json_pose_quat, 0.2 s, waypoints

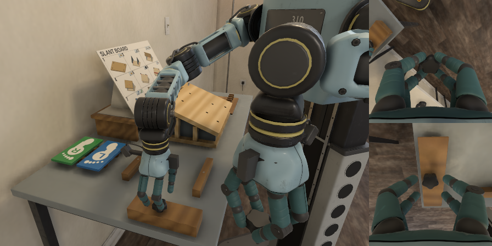R 465 57 86, -1 0 -100, -58 -81 1, 44, tips 19 -30 131, 19 30 131, -19 30 131, -19 -30 131. L 370 317 237, 0 0 -100, -30 95 0, 13, tips 19 14 129, 19 -15 130, -19 -14 130, -19 15 130. Base. Camera 539 522 499, -26 -87 -42, -96 29 0
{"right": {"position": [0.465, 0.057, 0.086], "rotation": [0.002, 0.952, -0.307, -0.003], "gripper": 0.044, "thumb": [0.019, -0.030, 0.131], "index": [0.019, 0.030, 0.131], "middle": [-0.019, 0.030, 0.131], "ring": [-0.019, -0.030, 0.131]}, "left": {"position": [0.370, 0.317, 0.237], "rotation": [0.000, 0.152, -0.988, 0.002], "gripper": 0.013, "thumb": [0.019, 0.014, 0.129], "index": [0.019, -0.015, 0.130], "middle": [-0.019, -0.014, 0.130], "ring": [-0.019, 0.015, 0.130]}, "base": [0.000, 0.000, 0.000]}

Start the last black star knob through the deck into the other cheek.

{"right": {"position": [0.466, 0.056, 0.084], "rotation": [0.000, 0.954, -0.300, -0.002], "gripper": 0.043, "ring": [-0.019, -0.031, 0.131]}, "left": {"position": [0.369, 0.316, 0.236], "rotation": [0.002, 0.152, -0.988, -0.001], "gripper": 0.000, "thumb": [0.018, 0.002, 0.124], "index": [0.019, 0.006, 0.120], "middle": [-0.019, 0.005, 0.121], "ring": [-0.019, -0.007, 0.120]}}
